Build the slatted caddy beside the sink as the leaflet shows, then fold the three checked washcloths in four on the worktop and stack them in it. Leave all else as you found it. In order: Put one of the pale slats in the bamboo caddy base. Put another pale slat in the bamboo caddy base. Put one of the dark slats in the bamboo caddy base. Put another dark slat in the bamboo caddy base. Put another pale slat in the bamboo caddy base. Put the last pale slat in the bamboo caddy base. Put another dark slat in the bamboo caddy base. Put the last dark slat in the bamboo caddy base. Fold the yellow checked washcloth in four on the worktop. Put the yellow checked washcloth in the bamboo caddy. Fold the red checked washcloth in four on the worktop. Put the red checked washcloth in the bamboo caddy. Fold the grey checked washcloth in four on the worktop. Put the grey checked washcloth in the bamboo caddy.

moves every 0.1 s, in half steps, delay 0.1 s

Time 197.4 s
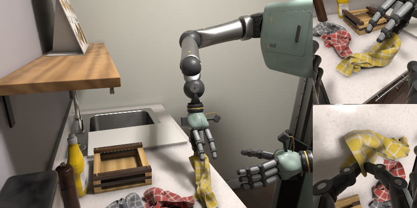C520 R539613434506594468526467409000t500487645i523578645m500504647r477578645e541521526 L570605398411531533535500594126t500576645i523426647m500426647r477426647e704571398

R500450520482520494500e496496570
R500452520482518496500e498494566
R498452520480518496500e502498568
R498452520480518494500e504500565
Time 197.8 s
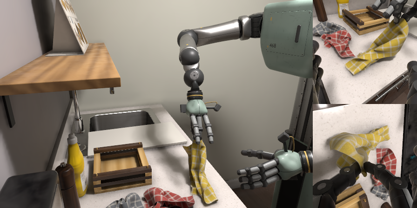C520 R538602438503589454512454412000t500487645i523578645m500504647r477578645e539520541 L570606398411531533535500594126t500576645i523426647m500426647r477426647e704571398

R498450520480520494500
R500450520480520496500
R500452520480518496500
R500452520480518496500
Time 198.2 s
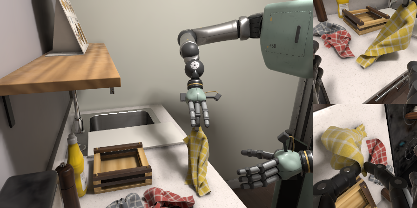C520 R538590442498580440496440420000t500487645i523578645m500504647r477578645e542521558 L570605398411531533535500594126t500576645i523426647m500426647r477426647e704572398

R500450520480520496500
R500450518480520494500
R500452518480518494500
R500452518480518496500
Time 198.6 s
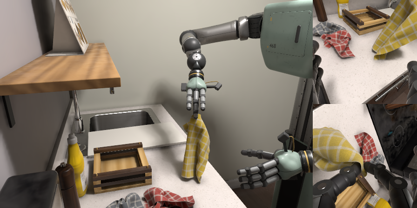C520 R537581445492572431484431429000t500487645i523578645m500504647r477578645e544522568 L570605398411531533535500594126t500576645i523426647m500426647r477426647e704572398

R500452518480518496500e520498546
R500452518480518496500e520496542
R501456516482518496500e519498538
R501464514486514497500
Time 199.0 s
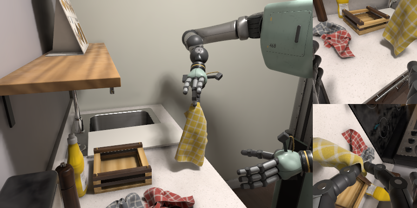C520 R536570449482561423472422444000t500487645i523578645m500504647r477578645e550521580 L570605398411531533535500594126t500576645i523426647m500426647r477426647e704571398

R501474510490510499500
R501482506492506499500
hold
hold
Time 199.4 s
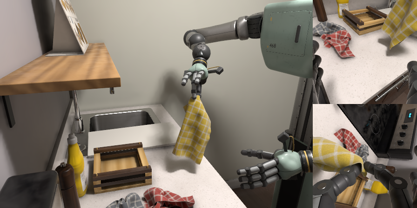C520 R536566450479557421468419450000t500487645i523578645m500504647r477578645e551521583 L570605398411531533535500594126t500576645i523426647m500426647r477426647e704571398

R502498500
hold
hold
hold
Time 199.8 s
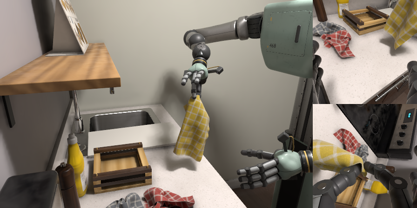C520 R536566450479557421468419450000t500487645i523578645m500504647r477578645e551521583 L570605398411531533535500594126t500576645i523426647m500426647r477426647e704571398

R502498502
R502498504
hold
hold
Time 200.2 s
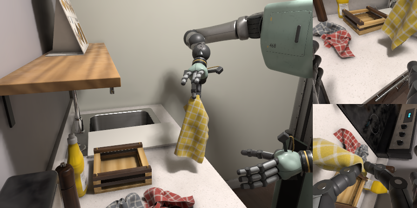C520 R536565450479557421468419450000t500487645i523578645m500504647r477578645e551521583 L570605398411531533535500594126t500576645i523426647m500426647r477426647e704571398

hold
hold
hold
hold
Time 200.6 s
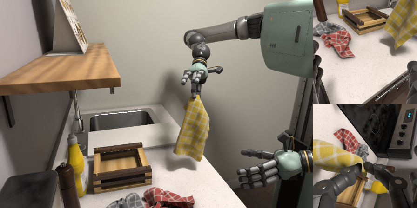C520 R536565450479557421468419450000t500487645i523578645m500504647r477578645e552521583 L570605398411531533535500594126t500576645i523426647m500426647r477426647e704571398

hold
hold
hold
hold
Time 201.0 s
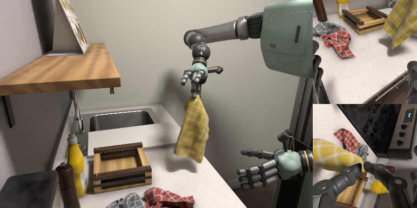C520 R536565450479557421468419450000t500487645i523578645m500504647r477578645e552521583 L570605398411531533535500594126t500576645i523426647m500426647r477426647e704571398

hold
hold
hold
hold
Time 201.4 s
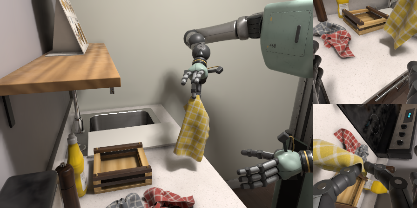C520 R536565450479557421468419450000t500487645i523578645m500504647r477578645e552521583 L570605398411531533535500594126t500576645i523426647m500426647r477426647e704571398

hold
hold
hold
hold
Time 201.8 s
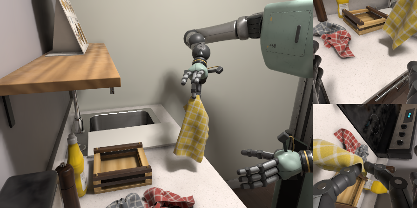C520 R536565450479557421468419450000t500487645i523578645m500504647r477578645e552521583 L570605398411531533535500594126t500576645i523426647m500426647r477426647e704571398

hold
hold
hold
hold
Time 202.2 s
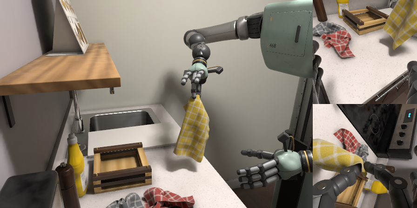C520 R536565450479557421468419450000t500487645i523578645m500504647r477578645e552521583 L570605398411531533535500594126t500576645i523426647m500426647r477426647e704571398

hold
hold
hold
hold
hold
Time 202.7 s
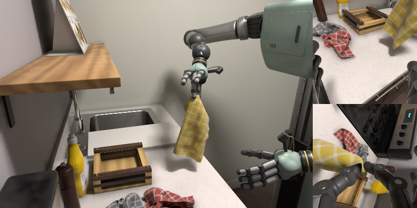C520 R536565450479557421468419450000t500487645i523578645m500504647r477578645e552521583 L570605398411531533535500594126t500576645i523426647m500426647r477426647e704571398

hold
hold
Li500497499r500497499
Li500488494r500488494
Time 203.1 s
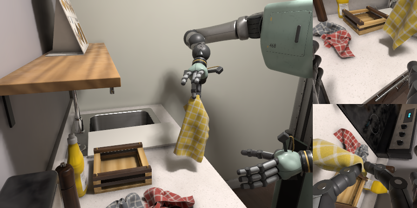C520 R536565450479557421468419450000t500487645i523578645m500504647r477578645e552521583 L570605398411531533535500594126t500576645i523426647m500426647r477426647e704571398

Li500482490r500482490
Li500481489r500481489
Li500486491r500486491
Li500490492r500490492
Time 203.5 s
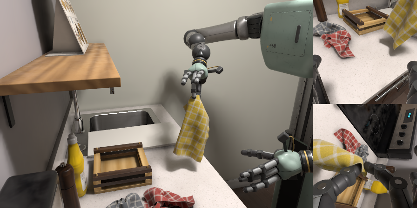C520 R536565450479557421468419450000t500487645i523578645m500504647r477578645e552521583 L570605398411531533535500594126t500576645i523407636m500426647r477407636e704571398

Li500492494r500492494
hold
hold
hold
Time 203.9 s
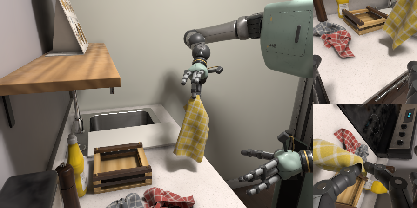C520 R536565450479557421468419450000t500487645i523578645m500504647r477578645e552521583 L570605398411531533535500594126t500576645i523397629m500426647r477397629e704571398

hold
hold
R500500500500502500500 L502498504t500499500m500502500
R498500500500506500500 L499496508500498500500t500495500m500505500
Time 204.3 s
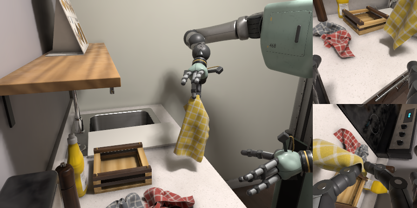C520 R536566450479557421468419450000t500487645i523578645m500504647r477578645e551521583 L570605398411531533535500594126t500575645i523397629m500427647r477397629e704571398

R496498498500508500500 L497494512502498502500t500492500m500508500
R496498496500510500500 L495490516502498504500t500490500m500509500
R492498495500512500500 L492488519502496504500t500490500m500510500
R490500495498512500500 L492488521502496504500t500491500m500510500
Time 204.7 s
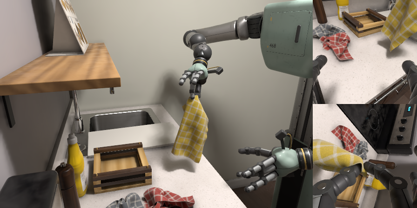C520 R534566449473558423464420453000t500487645i523578645m500504647r477578645e550522581 L568604401410529531533500594109t500565646i523397629m500438647r477397629e704573401

R491500493498514500500 L492486523500496504500t500493500m500511500
R491498493500514500500 L492486523500496504500t500494500m500511500
R491498493500514502500 L492488523502496504500t500494499m500511500
R489498493500514502500 L492488523501496506500t500493499m500511500
